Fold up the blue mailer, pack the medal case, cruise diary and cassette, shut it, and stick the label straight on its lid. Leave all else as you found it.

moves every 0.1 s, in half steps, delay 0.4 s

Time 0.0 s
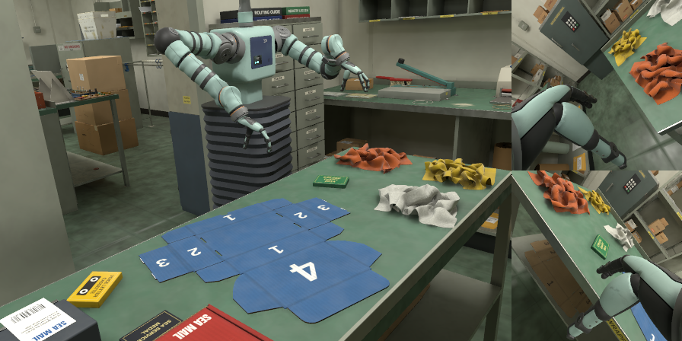C518 R493600615500600500585500448080t513490603i518589604m503590605e421507643 L594568694500600500415500552080t513510603i518411604m503411605e583555773

R499496502 L499496502
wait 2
Re504496501 Le501504498
R499494504
Re508492500 Le502510493
hold
Re503500503 Le504512493
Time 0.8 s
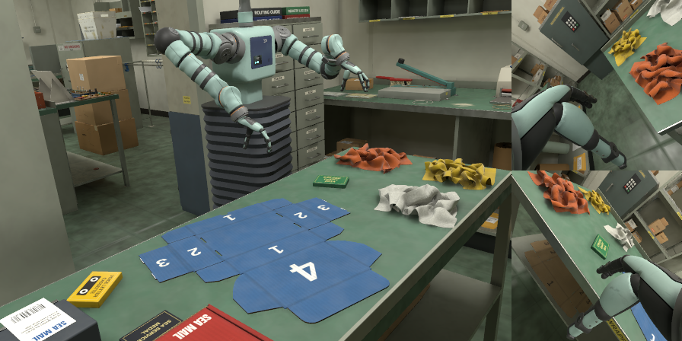C518 R493600615500600500585500448080t513490603i518589604m503590605e422507643 L594568693500600500415500552080t513510603i518411604m503411605e583555773

Re496504507 Le504512491
Re490516509 L499496504e503516489
Re486518508 Le504512491
Re484522509 Le504512491
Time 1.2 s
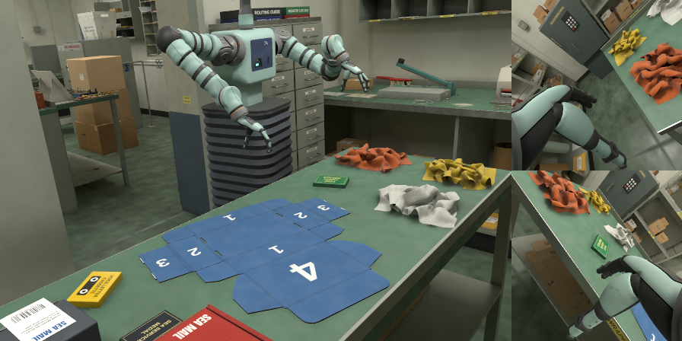C518 R493600615500600500585500448080t513490603i518589604m503590605e423506643 L594568693500600500415500552080t513510603i518411604m503411605e583557772

Re482524511 Le503512489
R499496502e482528511 Le505514488
Re482528511 Le505512490
Re484526509 Le504510491
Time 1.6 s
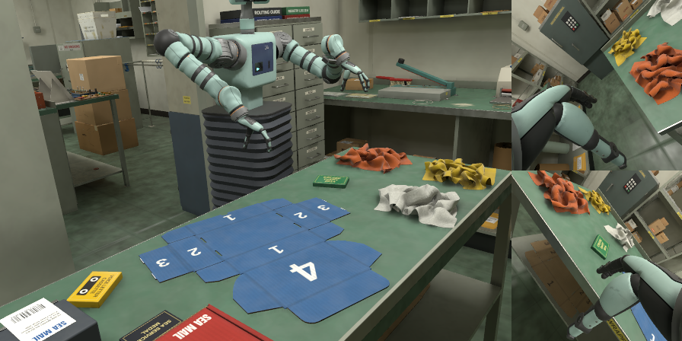C518 R493600615500600500585500448080t513490603i518589604m503590605e421508645 L594568694500600500415500552080t513510603i518411604m503411605e584560771

Re488522508 Le504510491
Re492520507
Re493516506 L499498502
Re495514504
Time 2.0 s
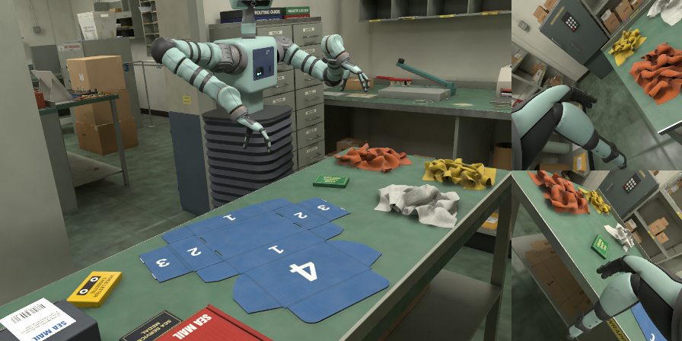C518 R493600615500600500585500448080t513490603i518589604m503590605e416514647 L594568694500600500415500552080t513510603i518411604m503411605e585563769

L499498504
R499498502 L499498504
Re500506500
hold
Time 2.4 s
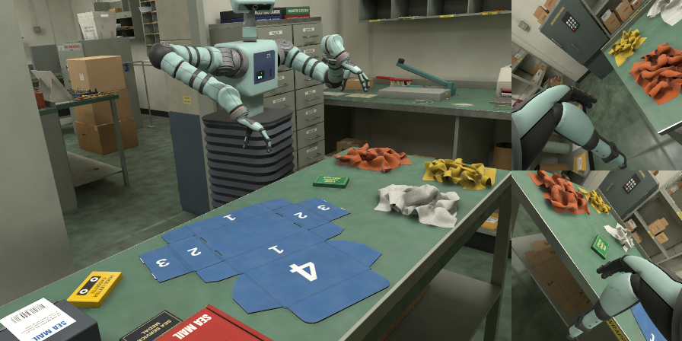C518 R493600615500600500585500448080t513490603i518589604m503590605e414519649 L594568693500600500415500552080t513510603i518411604m503411605e586565767

hold
hold
hold
hold
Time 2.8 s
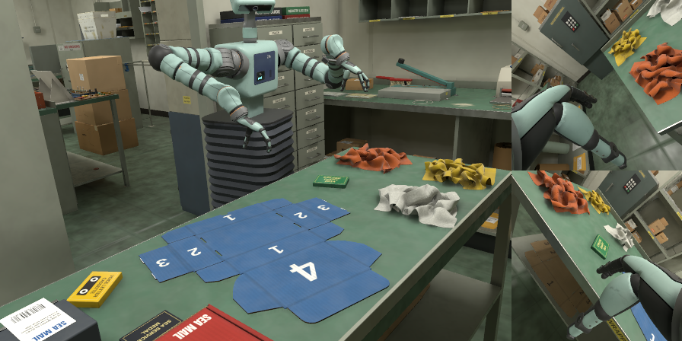C518 R493600615500600500585500448080t513490603i518589604m503590605e413521650 L594568694500600500415500552080t513510603i518411604m503411605e586565767

L500502506501504502500
L499512511506514505500e508502512
L498526515510528507500e515502525
L498536521511540509500e520504540
L500542527510552512500e523506552
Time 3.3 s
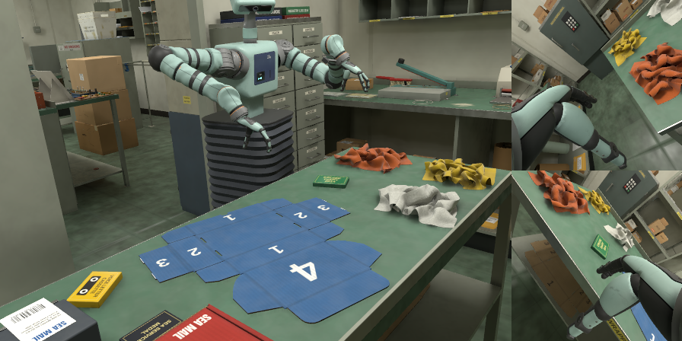C518 R493600615500600500585500448080t513490603i518589604m503590605e413521650 L594568694500600500415500552080t513510603i518411604m503411605e587566766

L499544532506560513500e524506562
L499542534501564510500e523504566
L503536530495564506500e522502569
L504530528488560501500e520500567
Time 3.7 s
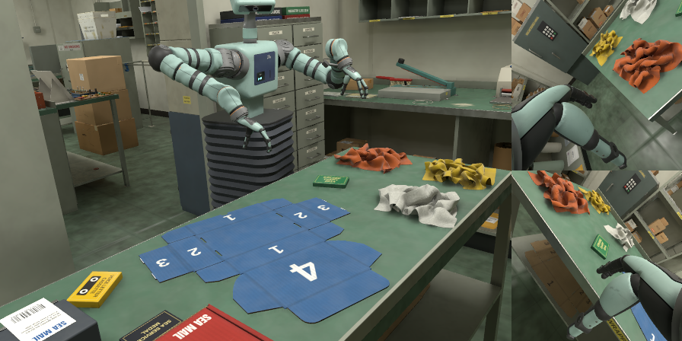C518 R493600615500600500585500448080t513490603i518589604m503590605e413521650 L593575697495600509431490571080t513510603i518411604m503411605e590566772

L507524525485554498500e514500563
L509516522484542496500e509498552
L507510517486530496500e505498538
L505504511491518496500e502498522
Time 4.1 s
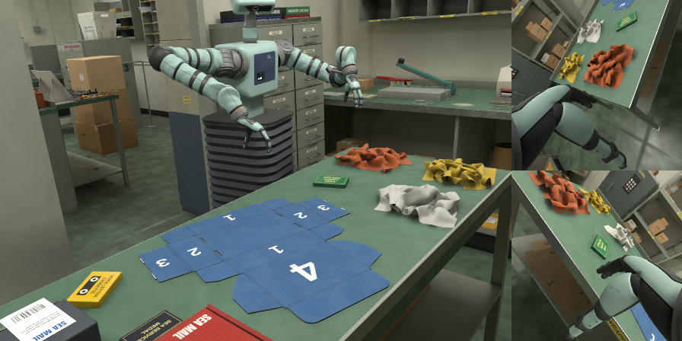C518 R493600615500600500585500448080t513490603i518589604m503590605e413521650 L594584703495599511472488595080t513510603i518411604m503411605e595567787

L502500506
hold
hold
hold
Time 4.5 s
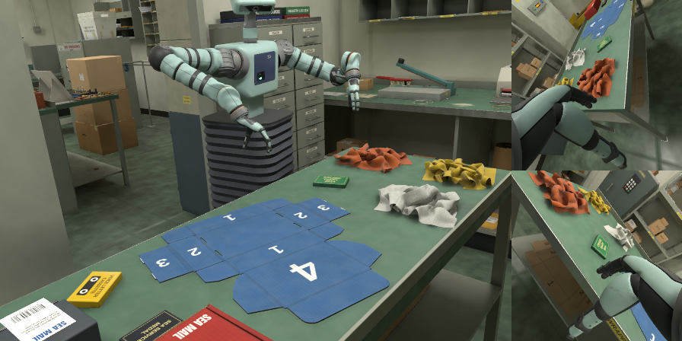C518 R493600615500600500585500448080t513490603i518589604m503590605e413521650 L596588707500600501501499600080t513510603i518411604m503411605e597567798

hold
L499494504
L498494507
hold
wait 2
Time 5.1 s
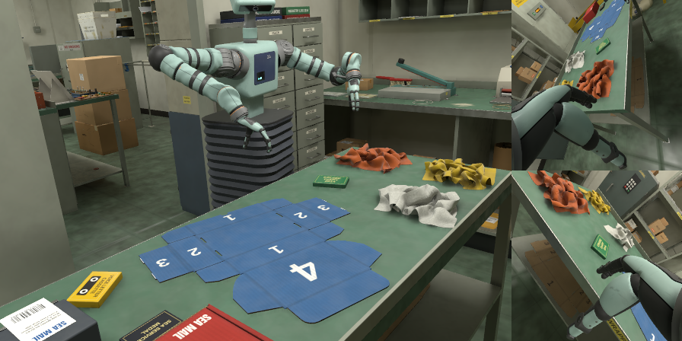C518 R493600615500600500585500448080t513490603i518589604m503590605e413521650 L596588707500600500502500600080t513510603i518411604m503411605e597567800

hold
R500496500498500501500
R498494494496500499500e496512501
R499494488495500497500e492524502
R500496485495500497500e490532503
R502500485495500497500e490540503
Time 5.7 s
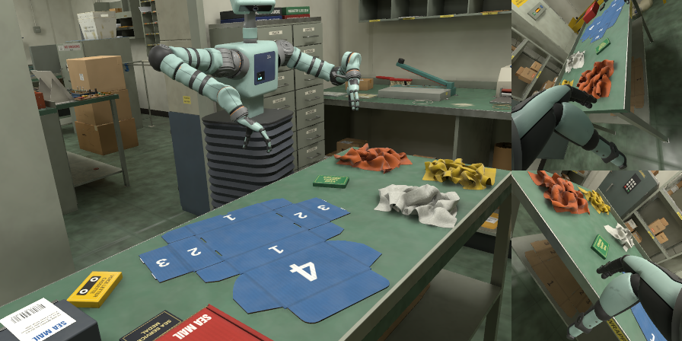C518 R493600615500600500585500448080t513490603i518589604m503590605e413521650 L596588707500600500502500600080t513510603i518411604m503411605e597567800

R508502485495498497500e496552499
R519506488495496497500e499560496
R531510493496494495500e506568492
R546514499496490495500e516580491
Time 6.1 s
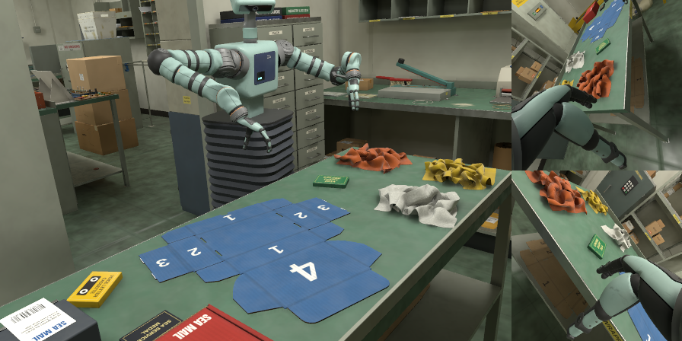C518 R493600612501600497585498448080t513490603i518589604m503590605e411525650 L596588707500600500502500600080t513510603i518411604m503411605e597567800

R562516507498486494500e529584485
R580516516500480494500e546586480
R598514528498474494500e562586476
R616504539498468492500e578576473 L501496502
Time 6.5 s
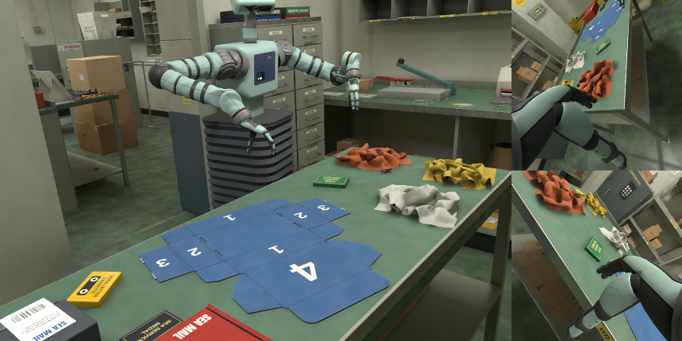C518 R497602609504600494587494451080t513490603i518589604m503590605e411538650 L596588707500600500502500600080t513510603i518411604m503411605e597567800

R627496549496464493500e592568471
R632484560492462494500e602556472
R630474568490458495500e609542475
R626464574488456495500
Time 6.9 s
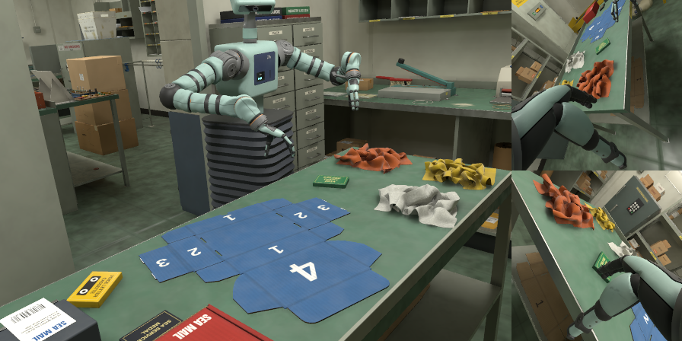C518 R515607612508599494593490464080t513490603i518589604m503590605e421557645 L595588707500600500502500600080t513510603i518411604m503411605e597567800

R616458577486458496500
R603454574484462496500
R587454569482464497500
R570456561482468497500
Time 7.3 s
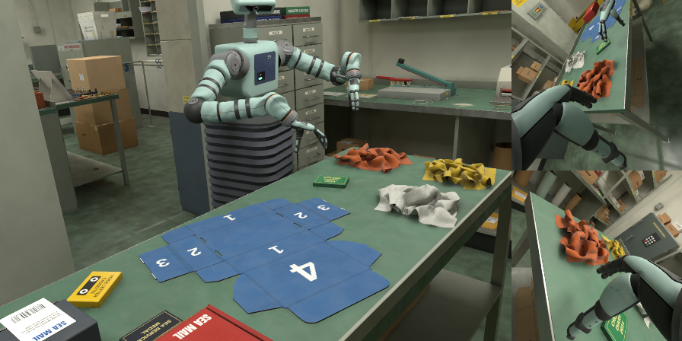C518 R544605624514599493599486494080t513490603i518589604m503590605e443569639 L596588707500600500502500600080t513510603i518411604m503411605e597567800

R554462551484476496500
R539470541489482497500
R523480529493488498500e532488497
R510488514498494499500
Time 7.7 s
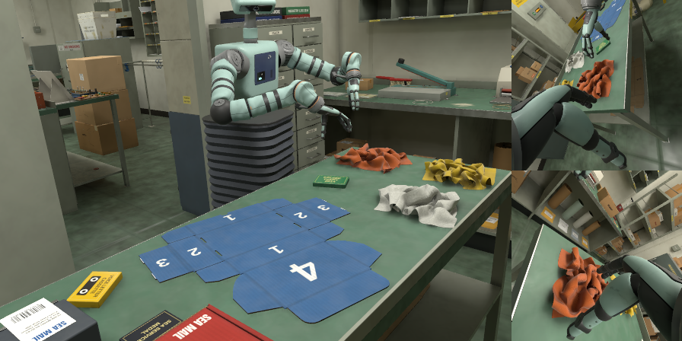C518 R568597640518597485596486526080t513490603i518589604m503590605e466570636 L596588707500600500502500600080t513510603i518411604m503411605e597567800

hold
hold
R496496501500500500500
hold
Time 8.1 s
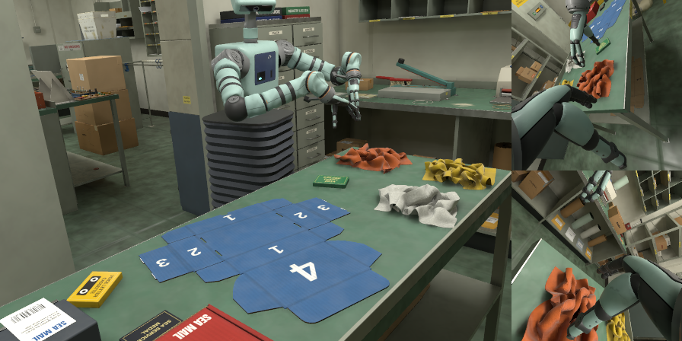C518 R577591648523595479591488541080t513490603i518589604m503590605e477568636 L596588707500600500502500600080t513510603i518411604m503411605e597567800

R499498502 B500499499
B502495498
B505489496
B507483493
